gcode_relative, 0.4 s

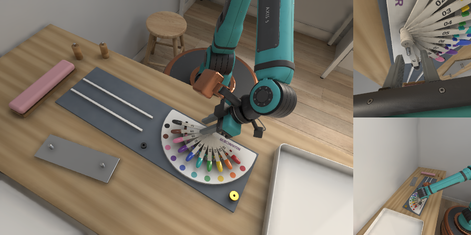R 587 -38 69, -2 -57 -82, 100 -3 0, 29. Camera 959 -97 653, -55 -5 -84, -20 98 7

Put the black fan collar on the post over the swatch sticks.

G91 G1 X10.1 Y-35.5 Z22.5 A-0.1 B-0.1 C12.7 S29.3
